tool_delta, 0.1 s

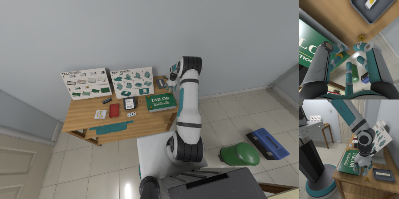R 221 819 704, 1 100 0, 100 -1 0, 46, tips 0 -31 147, 30 -10 147, 19 26 146, -18 25 147, -30 -10 147. Base. Head -11 55. Camera 1713, 0 82 57, 100 0 0

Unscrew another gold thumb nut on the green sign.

R488499500500500553501t500500500i499500500m500500500r500500500l500500500
